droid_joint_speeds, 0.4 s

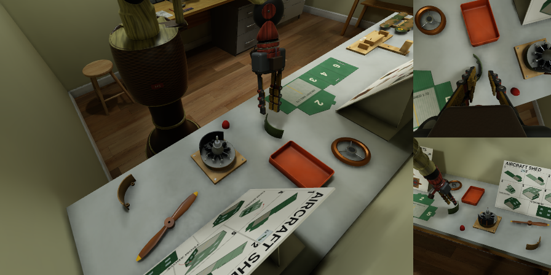R joints -37 33 19 89 -33 25 57, 631 375 104, 37 -1 -93, 13 -99 6, 32. Torso joints 287. Base. Camera 1079 71 567, -63 11 -77, 26 96 -7

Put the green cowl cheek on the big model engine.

[0.00, 0.03, 0.01, -0.02, -0.02, -0.02, -0.01, 0.76, 0.000, 0.000, 0.000, 0.000]
